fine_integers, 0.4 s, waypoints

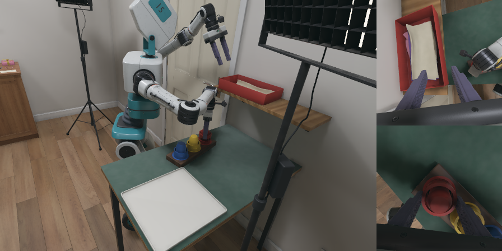R 400 -216 83, 0 0 -100, -21 -98 0, 74. L 477 -128 490, 44 -19 -88, -80 -54 -28, 55. Base. Camera 120 -1281 723, 14 87 -48, 99 -12 8
40003,-21646,8264,-31215,3392,37,7364,47660,-12802,49008,-26022,14869,-7561,5478,0,0,0

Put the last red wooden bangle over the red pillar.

39976,-21667,6252,-31212,3378,7,6513,47664,-12793,49008,-26023,14869,-7562,5478,-3,-5,-4
